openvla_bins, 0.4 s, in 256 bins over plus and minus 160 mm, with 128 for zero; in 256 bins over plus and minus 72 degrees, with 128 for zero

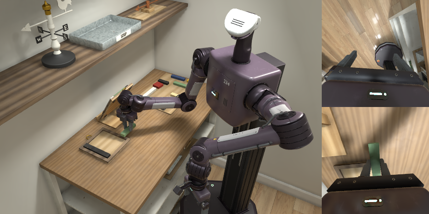R -186 119 1644, 1 80 60, 85 30 -42, 26. L 132 378 1127, 0 80 60, -45 -54 72, 110. Base. Camera 1152, 0 -80 -60

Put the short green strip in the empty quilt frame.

52 156 94 128 127 128 38 128 128 128 128 128 128 255 128 128 128
